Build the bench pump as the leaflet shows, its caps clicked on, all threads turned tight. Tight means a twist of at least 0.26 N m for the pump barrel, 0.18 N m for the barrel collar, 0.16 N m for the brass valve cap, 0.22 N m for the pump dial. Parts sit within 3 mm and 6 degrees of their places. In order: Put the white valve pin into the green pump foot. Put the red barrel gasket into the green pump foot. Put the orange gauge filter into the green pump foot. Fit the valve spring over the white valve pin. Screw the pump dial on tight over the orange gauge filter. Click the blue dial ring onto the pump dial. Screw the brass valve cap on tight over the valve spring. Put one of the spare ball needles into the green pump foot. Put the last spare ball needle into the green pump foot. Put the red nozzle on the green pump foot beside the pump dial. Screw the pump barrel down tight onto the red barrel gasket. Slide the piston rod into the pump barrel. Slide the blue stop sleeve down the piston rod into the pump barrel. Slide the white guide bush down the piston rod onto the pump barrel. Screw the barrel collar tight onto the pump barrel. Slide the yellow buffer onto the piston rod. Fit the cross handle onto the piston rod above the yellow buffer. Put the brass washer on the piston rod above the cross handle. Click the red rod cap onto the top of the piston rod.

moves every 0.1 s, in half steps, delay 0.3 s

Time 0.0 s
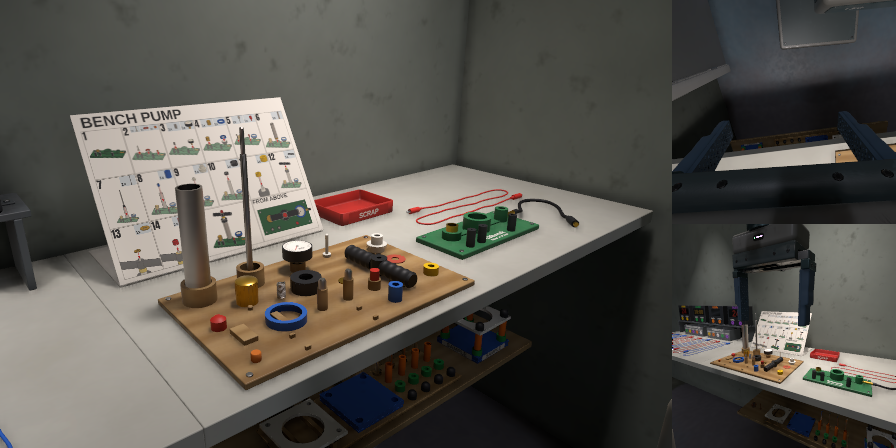C520 R626526410500600500419500442110e624424333

hold
B505500500
B518500500
B534500500
B548500500
B553500499
B551500499
B540500499
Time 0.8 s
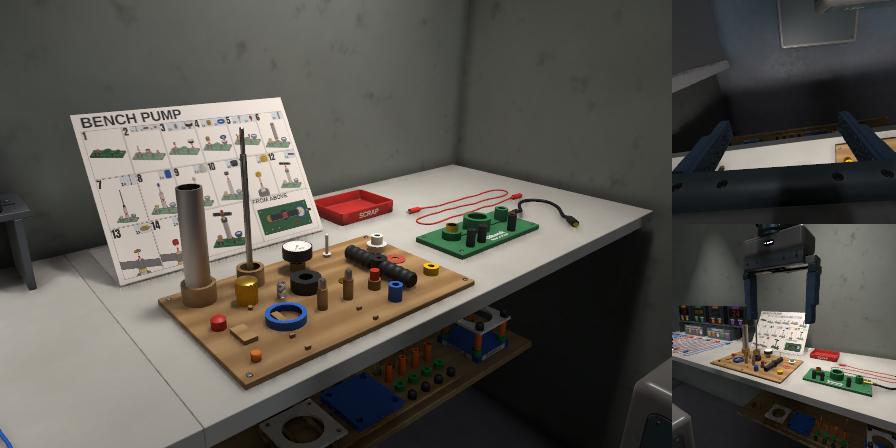C520 R622526415499600500419500442110e620424338

B525500500
hold
hold
hold
hold
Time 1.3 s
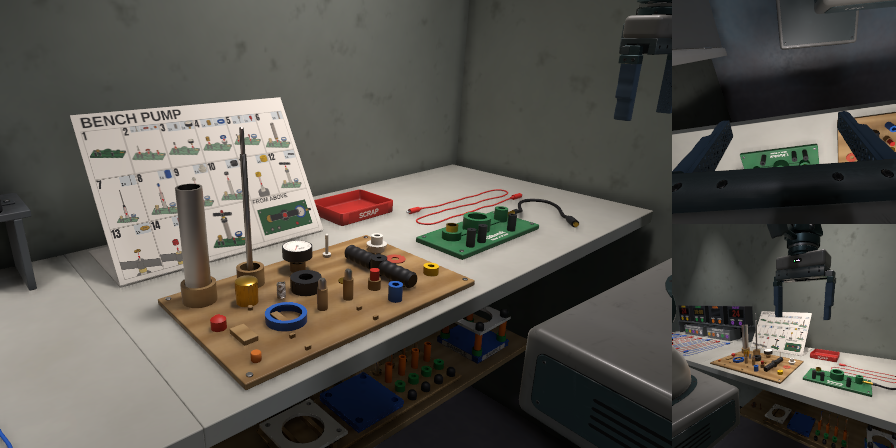C520 R608526435500600500419500442110e607424357

hold
hold
hold
hold
R477512507500500500460
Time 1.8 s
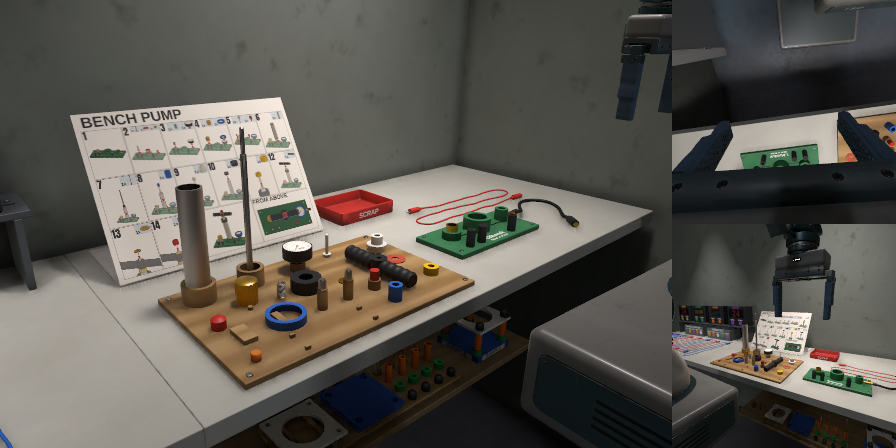C520 R609526434500600500419500442110e607424357

R449524515500500500460
R423536524500498500460
R409544529500498500460
R403548530500498500460
R401548531500498500482
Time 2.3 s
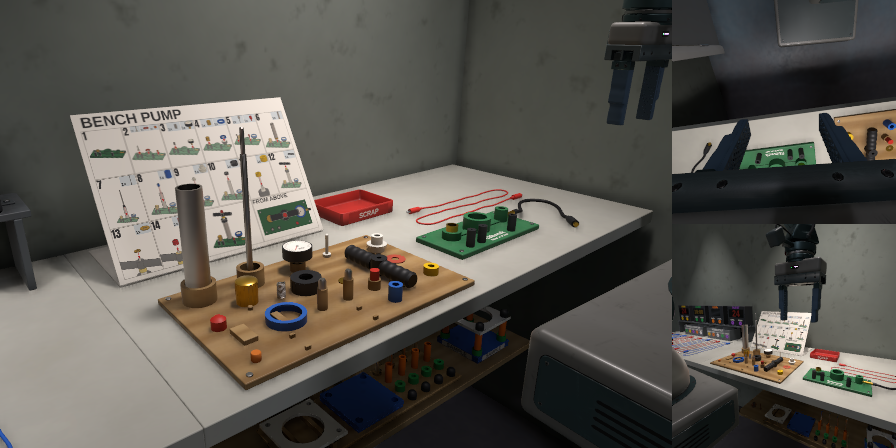C520 R602529436500600500419500442070e606424359

R400546529
R400546529
R399548532501498502500
R401548531
R401548531
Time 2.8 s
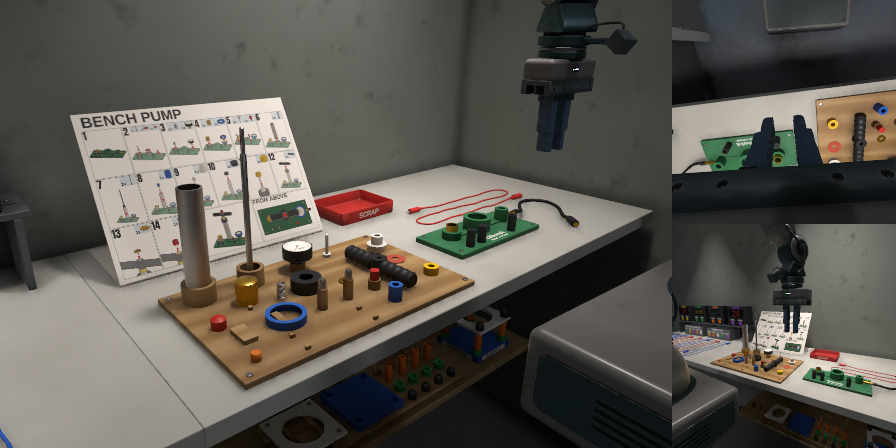C520 R577542443500600500420500441019e595427375

R401546531
R401548531503498501500
R399548532
R399548532501498502500
R401546531
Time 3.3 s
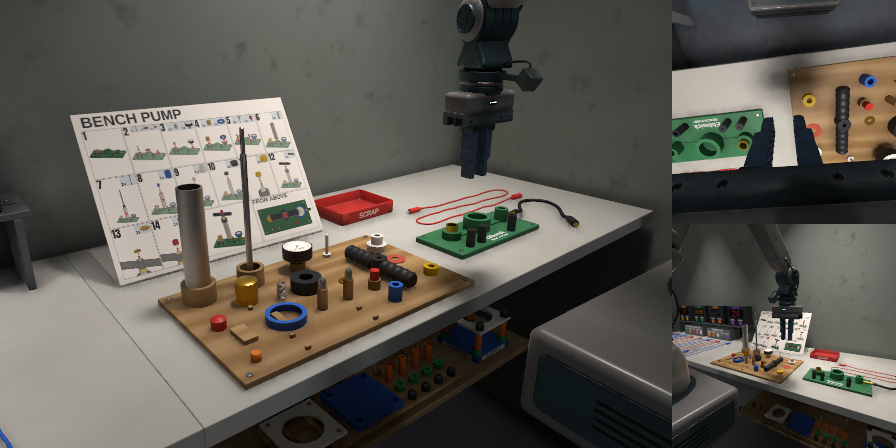C520 R551554450500600500420500440019e580434391

R401548531500498500500
R401548531
R399548532501498502500
R402546533501498502500
R401546531
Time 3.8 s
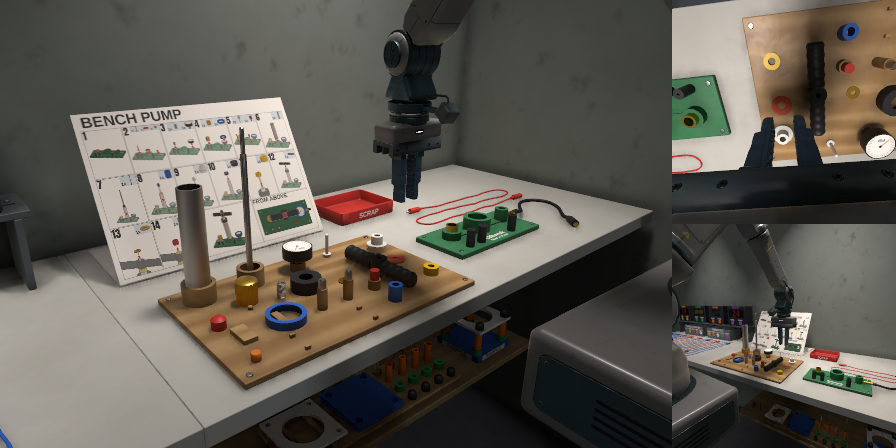C520 R525567458500600500421500438019e563446402

R405546529
R420538523503498501500
R442528519
R467514510
hold
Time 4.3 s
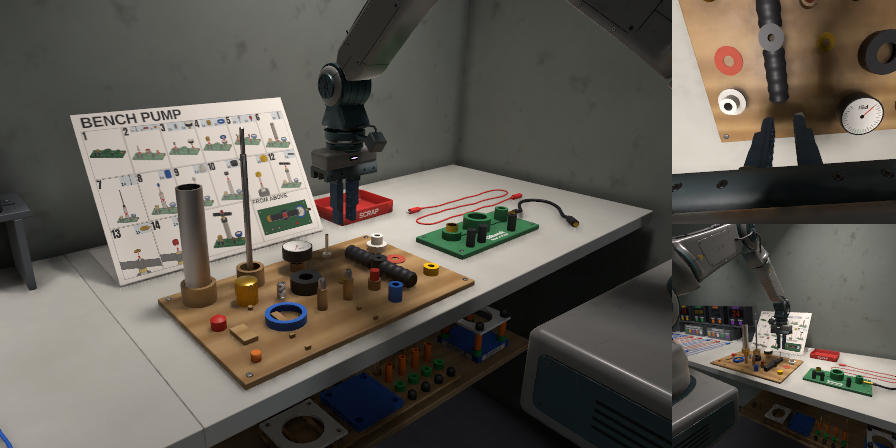C520 R503578464500600499422500437019e547465410

hold
hold
hold
R502514499
R503526496499500498500
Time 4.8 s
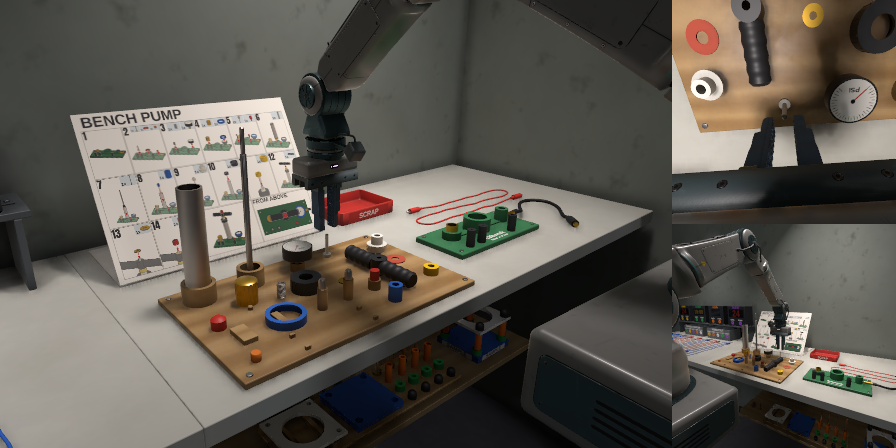C520 R494581467500600501422500437019e542472412

R501532497
R499526498
R500516500
R500508500
R500504500
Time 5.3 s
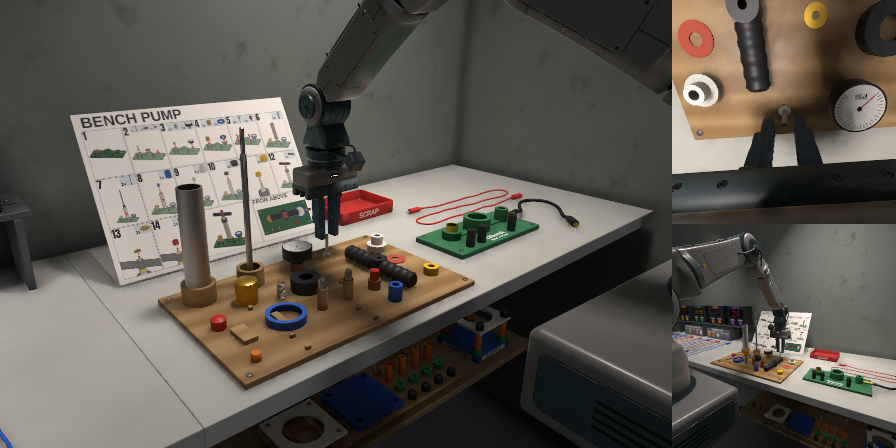C520 R495586466500600500422500437019e541474413

hold
R502500499498500501481
hold
hold
hold
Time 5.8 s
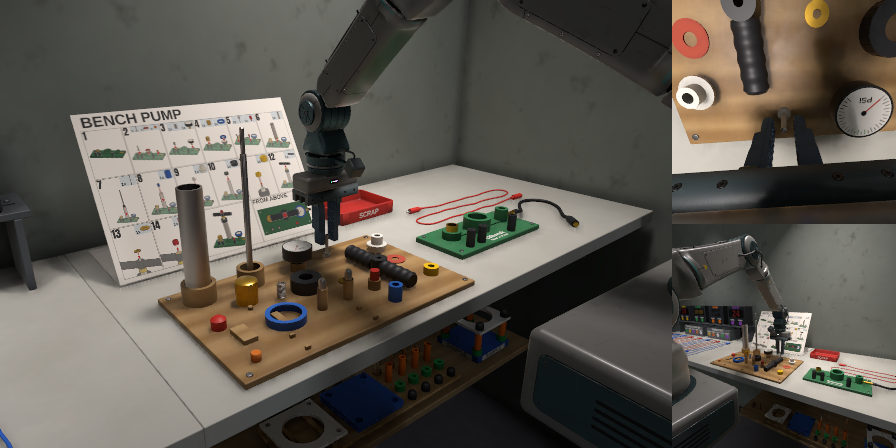C520 R495588466500600500422500437019e541475413

hold
hold
R501476502
R508454503
R533444512
R562454520
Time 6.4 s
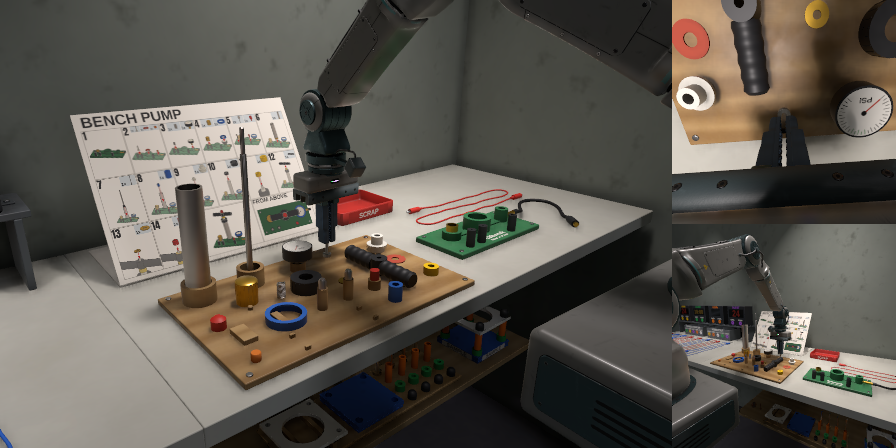C520 R495588466500600499422500437004e541475414

R584470528
R595486532
R599496534
R600498536
R599496534
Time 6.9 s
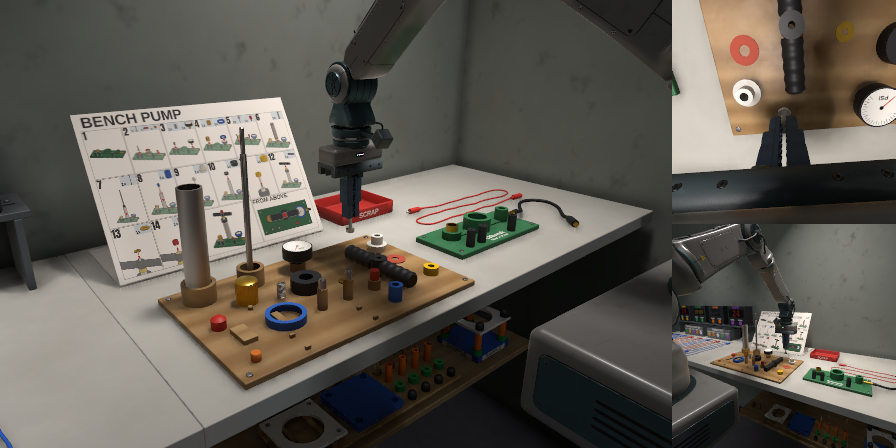C520 R508577471500600500422499437004e549466414

R601496533
R601496533
R599496534e544490515
R596496534
R593498531
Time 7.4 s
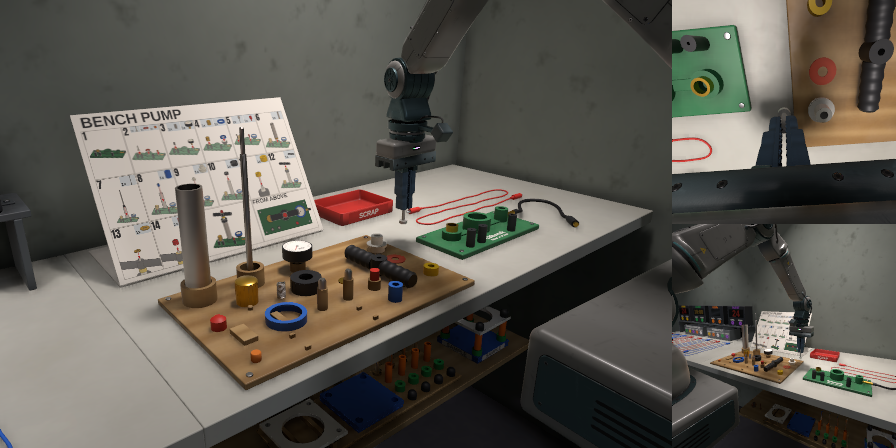C520 R533576480500600500422500437004e562461419

R571510524
R544520515
R517516507
hold
hold
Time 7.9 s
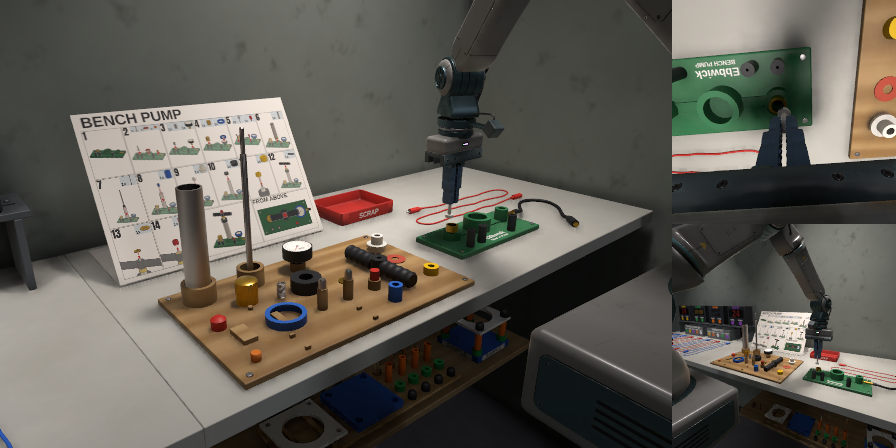C520 R555577488499600500422499437004e573460424

hold
R499508498
R499516498
R499518498
R500512500
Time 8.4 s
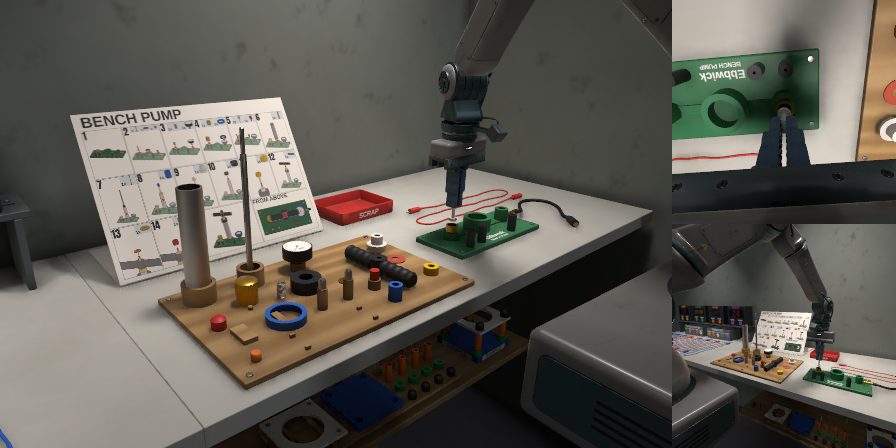C520 R556578489500600500422500437004e574461425

hold
hold
hold
R500514500
R500526500
R498530501
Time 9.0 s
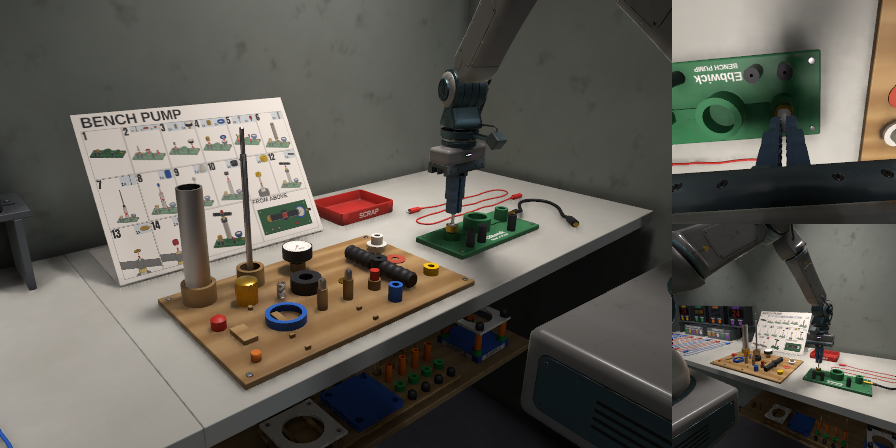C520 R556582488500600500422500437004e573462426

R500520500
R500508500
hold
hold
R500500500500500500513
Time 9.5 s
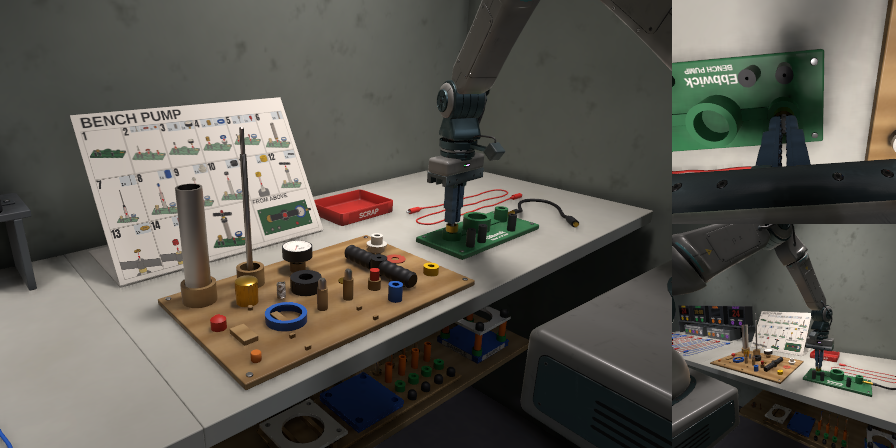C520 R556587488500600500422500437004e573465428

hold
hold
hold
R500486500
R499460498
R483450484
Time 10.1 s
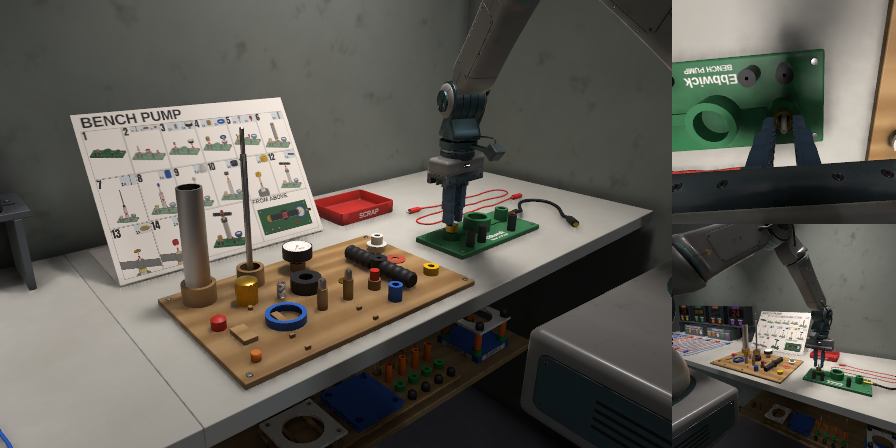C520 R556587488500600500422500437017e573465428

R456466462
R429498445
R417524435500500500500
R415538431500500500533
R414542430
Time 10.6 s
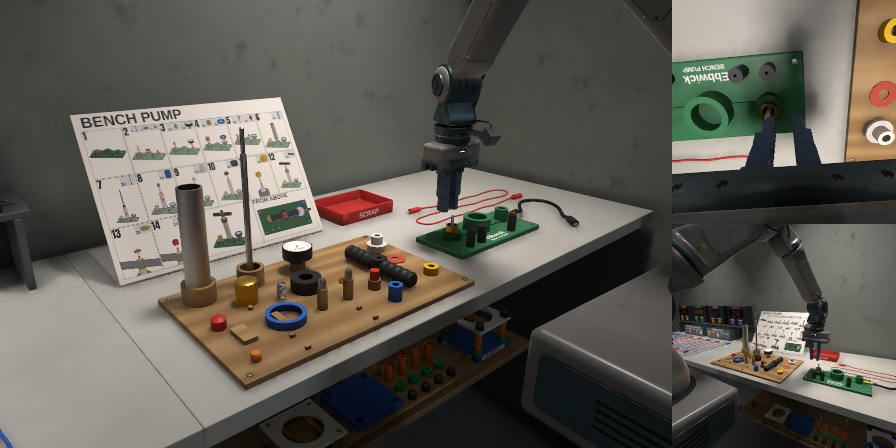C520 R550579483500600500422500437017e572460424

R422538437
R438532449
R461520468
R484508486
hold
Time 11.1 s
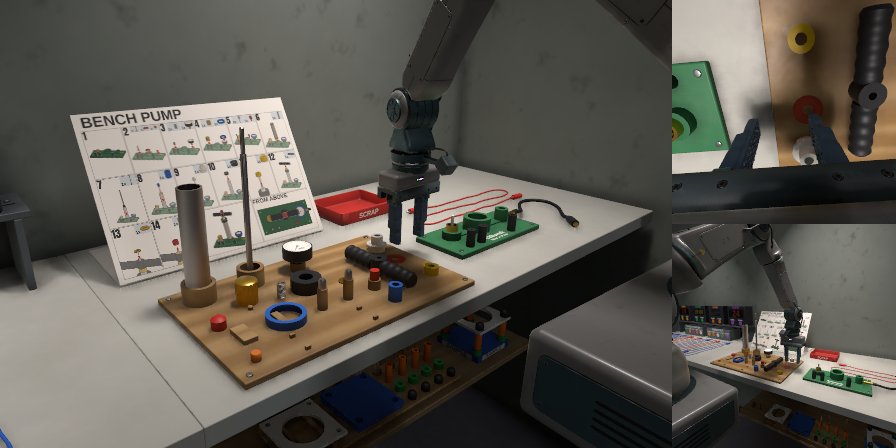C520 R530588466500600500422500437050e558461417

hold
hold
hold
R497518499
R494534497
R494534497
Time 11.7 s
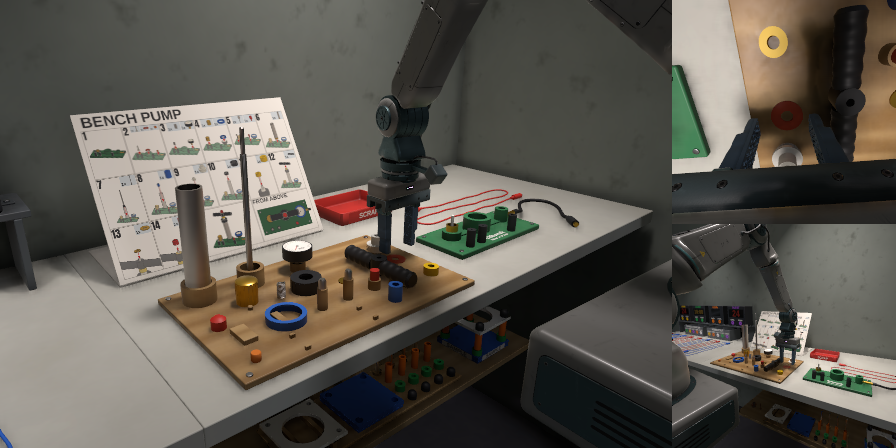C520 R526590463500600500422500437050e555463416

R497518499
hold
hold
hold
R502502499500500500481
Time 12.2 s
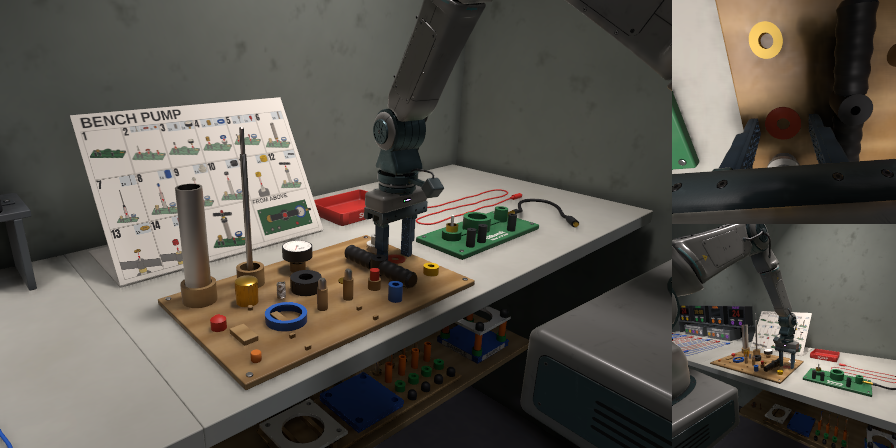C520 R525596463500600500422500437050e553466418

hold
hold
hold
hold
hold
R503474501
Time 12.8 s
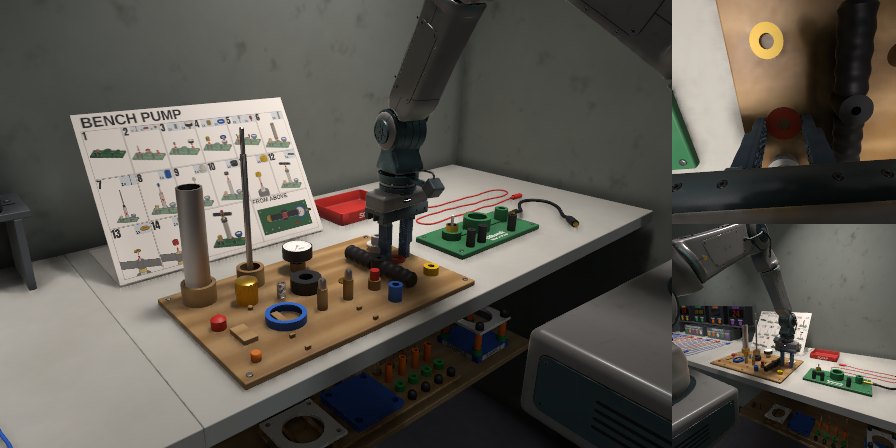C520 R525596463499600500422499437036e553466418

R510446506
R530426523
R552432540
R573454559
R585476569
R592492574
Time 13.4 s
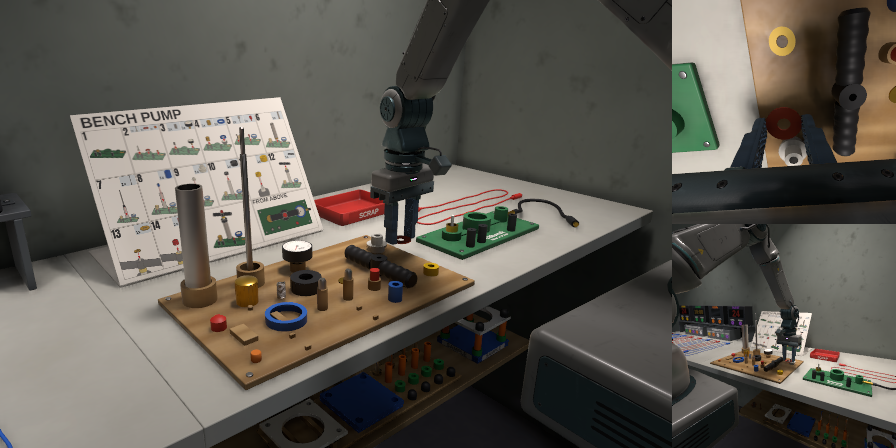C520 R529585466500600500423500437036e557461415

R593496576
R593498576
R592498574
R592502574
R586508570
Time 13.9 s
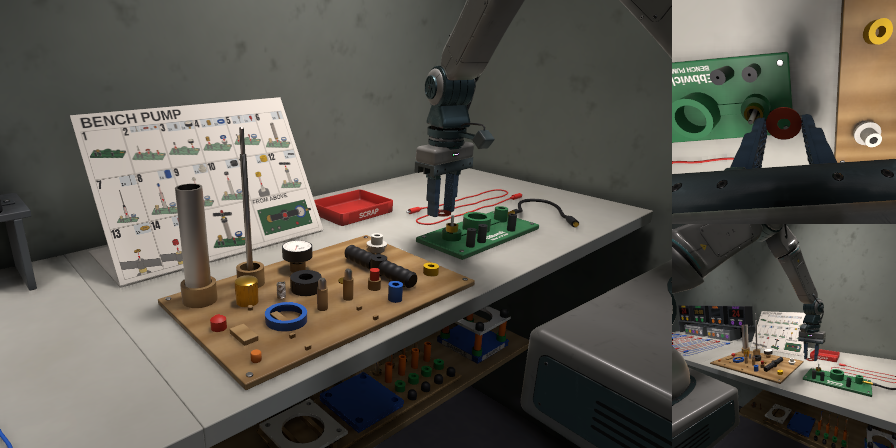C520 R551580484499600499422499437036e571460423

R560526550
R533540528
R510532511502500499500
hold
hold
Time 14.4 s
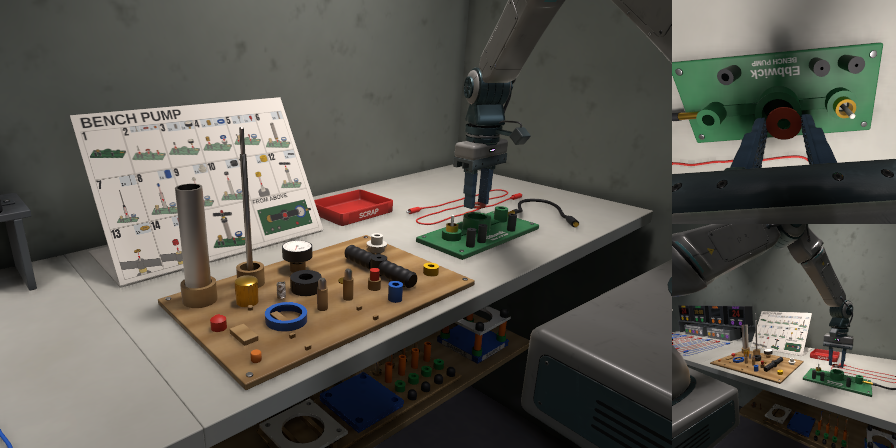C520 R570582500499600499422499437036e582467433

hold
R499506498
R499512498
R499512498
hold
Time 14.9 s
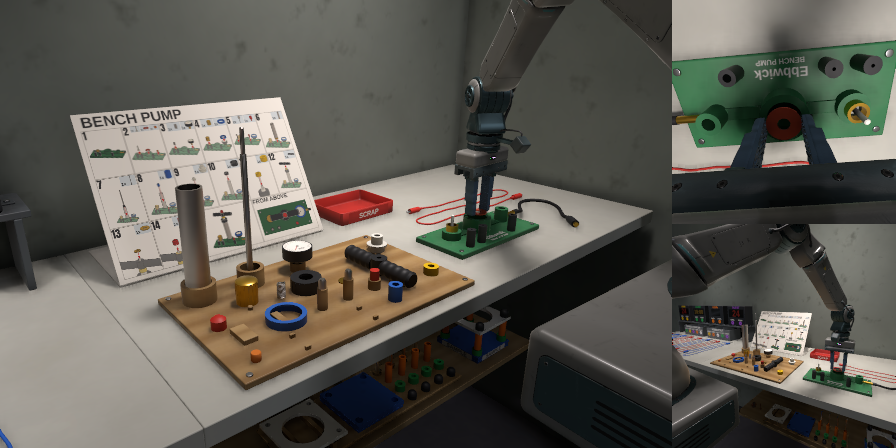C520 R571586501500600500422500437036e583470435

hold
hold
R502498499
hold
hold
hold
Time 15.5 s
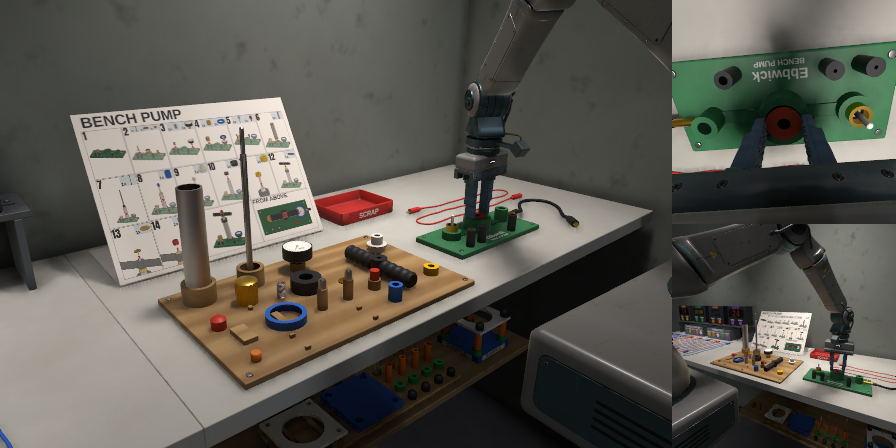C520 R571588501500600500422500437036e582471435

R500500500500500500512
hold
hold
hold
hold
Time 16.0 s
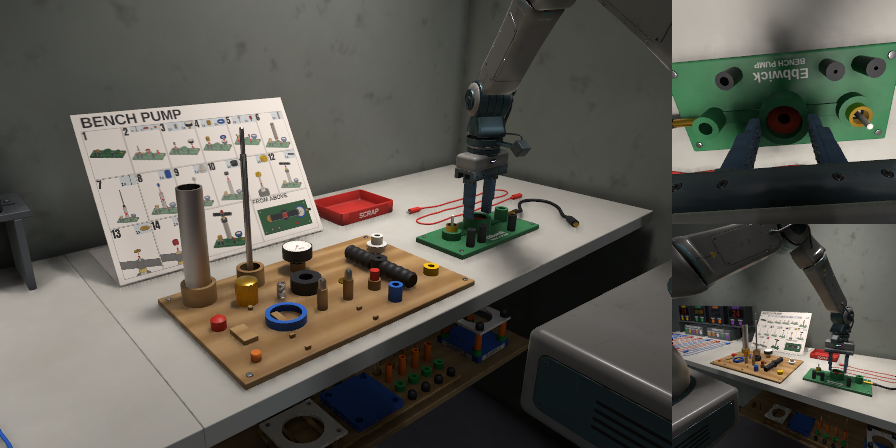C520 R572588501500600500422500437048e583470435

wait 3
R495476491e493482486
R490454476e490460472
R475456443
R462480414498500501479
R452498394
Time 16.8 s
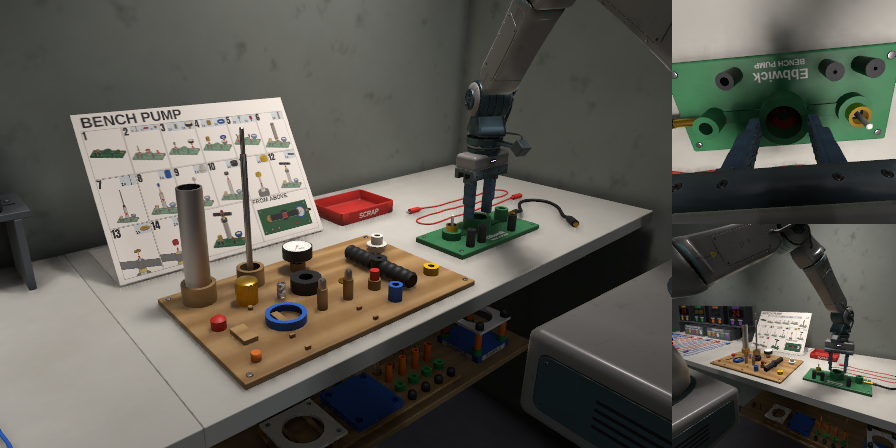C520 R572587501500600500422500437048e582469435

R450504391
R452506390
R451506392
R447504397
R440506401500500500500
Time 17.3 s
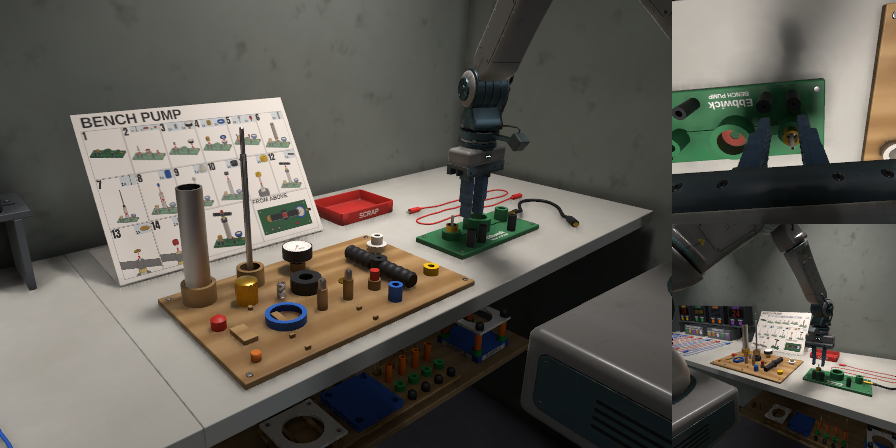C520 R562581479499600500422499437027e577456423

R431506405
R424506409
R418506416
R414508421
R410508423
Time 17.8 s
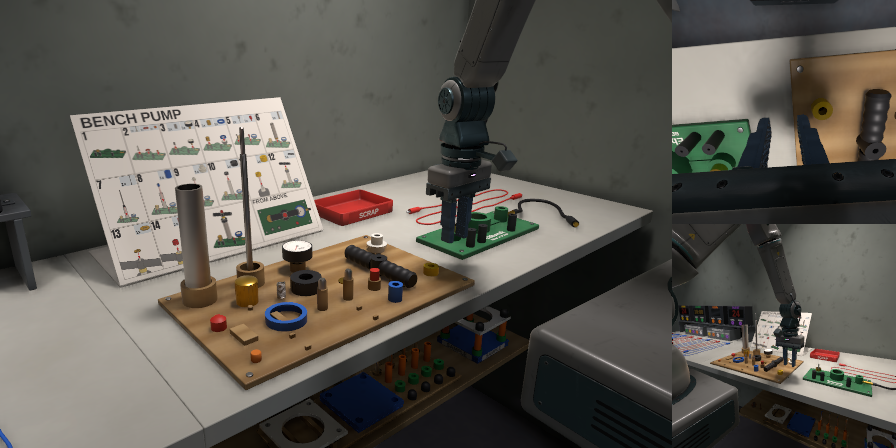C520 R548583453499600500422500437027e568449410

R412508422
R412506422
R410506423
R410508423
R411508424
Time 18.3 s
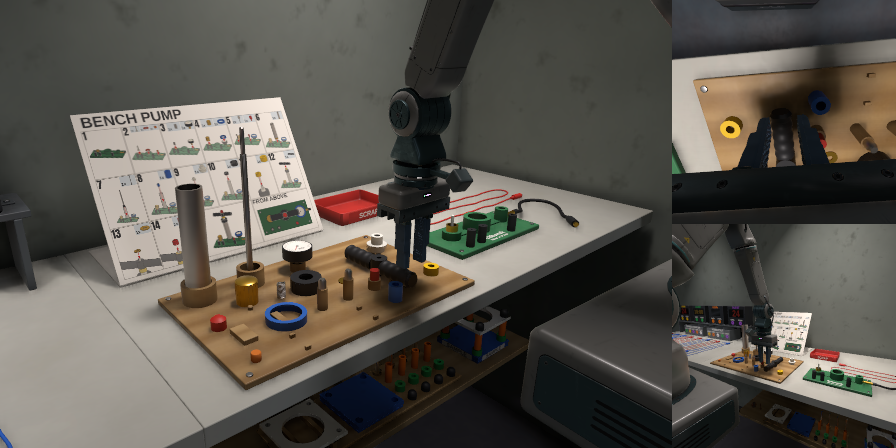C520 R526584432500600500422500437027e554449398

R411508424
R411506424
R412506422500500500500
R412506422
R410508423e455530435
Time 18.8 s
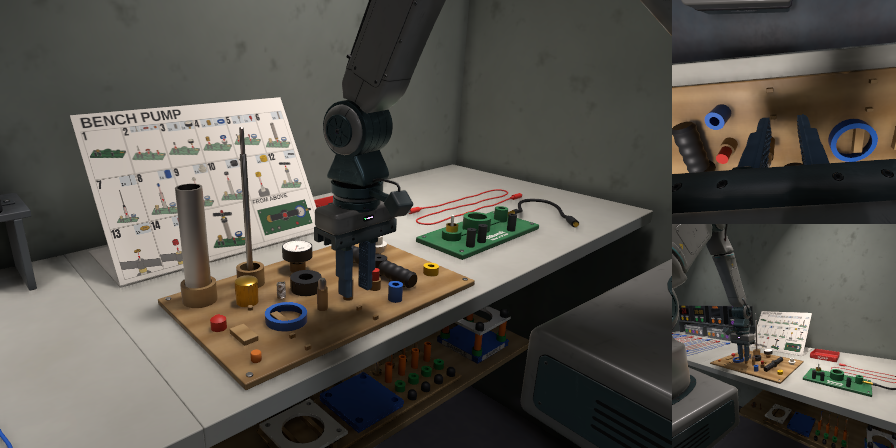C520 R504586411500600500422500437027e541452384

R413508428e460532440
R428506438e469528453
R447504455e479520468
R472502476e489510483
Re497504495
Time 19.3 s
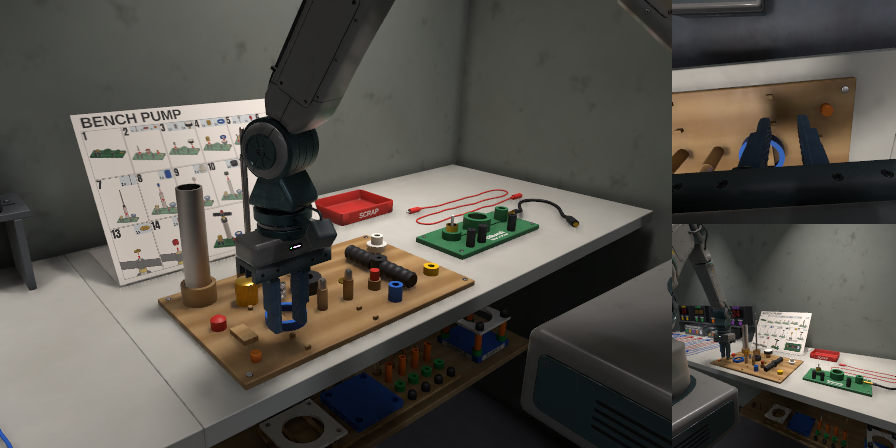C520 R481588391500600500422500437027e530459368

hold
hold
R500498500
hold
R500508500
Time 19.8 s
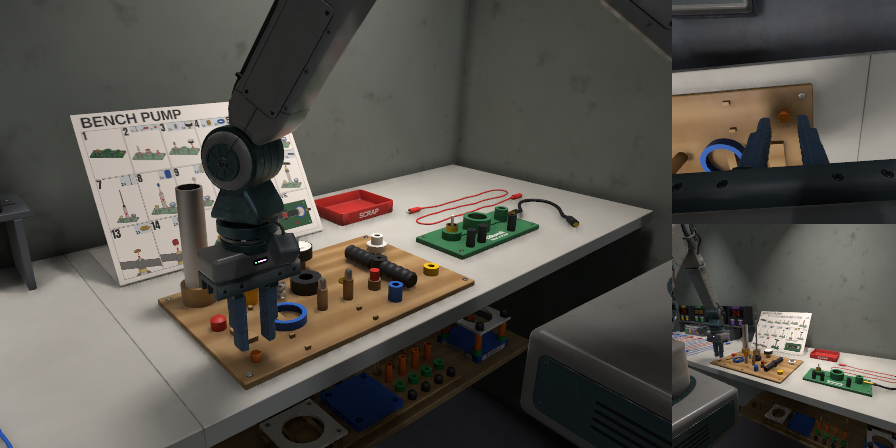C520 R474589385500600500422500437027e527462364

R499526498
R499534498
R498524501
R499510503
hold
hold
